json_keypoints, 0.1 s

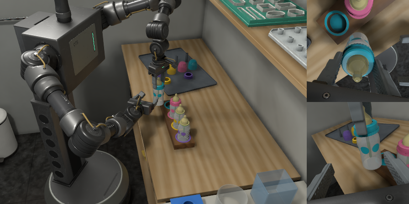R 412 55 962, -1 98 -20, 100 1 0, 88. L 441 150 998, 0 0 -100, -34 -94 0, 53. Base. Camera 854 -1061 1855, -27 75 -61, 94 35 1
{"right": {"points": [414.1, -62.5, 986.7, 358.4, 54.3, 962.4, 466.5, 55.7, 962.1]}, "left": {"points": [440.4, 150.2, 1117.9, 428.2, 116.1, 997.9, 452.9, 184.2, 997.9]}, "base": [0.0, 0.0, 0.000]}

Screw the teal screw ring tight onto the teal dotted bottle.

{"right": {"points": [413.5, -62.3, 986.5, 358.1, 54.6, 962.2, 466.2, 55.8, 961.8]}, "left": {"points": [422.6, 130.2, 1126.8, 427.3, 98.5, 1006.7, 418.2, 162.2, 1006.8]}}
